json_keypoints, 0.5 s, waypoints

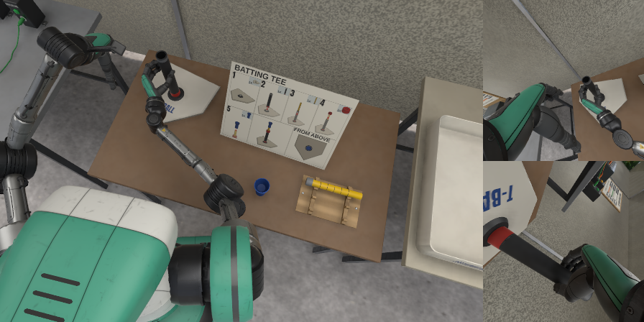R 755 22 171, 83 -55 0, 55 83 0, 31, tips 15 22 124, 20 68 125, 4 68 124, -13 69 121, -28 65 109. L 607 102 388, 0 0 -100, -100 0 0, 96, tips 15 12 123, 21 -106 124, 4 -106 125, -13 -107 122, -28 -104 102. Base. Camera 84 -221 1057, 33 -1 -94, -4 -100 0
{"right": {"points": [654.8, 87.9, 170.4, 740.9, 0.6, 170.8, 768.8, 42.8, 170.9], "thumb": [14.5, 22.5, 124.5], "index": [20.0, 67.8, 124.7], "middle": [3.9, 68.4, 124.5], "ring": [-12.7, 69.1, 121.1], "little": [-28.0, 64.5, 108.7]}, "left": {"points": [606.8, 102.5, 507.8, 548.7, 102.1, 387.8, 664.7, 102.1, 387.7], "thumb": [15.1, 12.0, 123.1], "index": [21.1, -105.7, 124.2], "middle": [4.0, -106.2, 125.3], "ring": [-12.5, -106.9, 121.6], "little": [-28.1, -104.4, 102.2]}, "base": [0.0, 0.0, 0.000]}

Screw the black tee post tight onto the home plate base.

{"right": {"points": [654.7, 89.2, 173.0, 738.7, -0.5, 172.3, 768.7, 43.2, 172.7], "thumb": [14.8, 20.6, 124.6], "index": [20.2, 69.3, 124.9], "middle": [3.9, 70.3, 124.7], "ring": [-12.7, 70.9, 121.3], "little": [-27.7, 66.5, 108.4]}, "left": {"points": [606.2, 101.8, 508.2, 548.1, 101.5, 388.2, 664.1, 101.4, 388.1]}, "base": [0.0, -0.1, 0.000]}
